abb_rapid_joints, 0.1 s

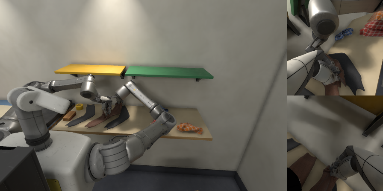R joints 64 50 -35 101 -134 71 -138, 722 -116 82, 34 13 -93, 91 20 36, 0, tips 17 41 136, 26 52 135, 8 54 136, -11 51 132. L joints 94 38 -63 104 -109 78 -123, 538 -77 87, 1 -1 -100, -86 51 -1, 0, tips 17 -42 135, 26 -54 136, 9 -55 136, -11 -51 132. Torso joints 501. Base. Camera -303 -360 622, 91 4 -42, 6 -100 2
T_ROB_R: MoveAbsJ [64.4,49.7,-35.4,100.8,-134.1,71.2,-137.8], vmax, fine, tool0;
T_ROB_R: g_MoveTo 0.0;
T_ROB_R: Set_thumb [16.9,41.3,135.5];
T_ROB_R: Set_index [26.2,52.5,135.2];
T_ROB_R: Set_middle [8.4,53.9,136.0];
T_ROB_R: Set_ring [-11.1,51.5,131.6];
T_ROB_L: MoveAbsJ [94.4,38.4,-63.1,104.5,-108.6,77.6,-122.5], vmax, fine, tool0;
T_ROB_L: g_MoveTo 0.0;
T_ROB_L: Set_thumb [17.0,-41.6,135.1];
T_ROB_L: Set_index [26.3,-53.6,135.6];
T_ROB_L: Set_middle [8.8,-54.8,135.8];
T_ROB_L: Set_ring [-11.0,-51.5,131.6];
Set_torso [501.5];
Set_base [0.0,0.0,0.0];

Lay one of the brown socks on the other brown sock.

T_ROB_R: MoveAbsJ [65.8,46.2,-37.8,101.9,-140.5,72.8,-135.3], vmax, fine, tool0;
T_ROB_R: Set_thumb [22.5,82.4,115.0];
T_ROB_R: Set_index [18.4,31.4,124.5];
T_ROB_R: Set_middle [5.5,41.8,129.3];
T_ROB_R: Set_ring [-11.1,51.9,131.6];
T_ROB_L: MoveAbsJ [93.2,41.7,-62.6,105.4,-106.5,77.2,-126.0], vmax, fine, tool0;
T_ROB_L: Set_thumb [22.6,-81.4,115.2];
T_ROB_L: Set_index [18.4,-31.2,124.5];
T_ROB_L: Set_middle [5.9,-43.2,129.5];
T_ROB_L: Set_ring [-11.1,-51.9,131.6];
Set_base [0.0,0.2,0.0];
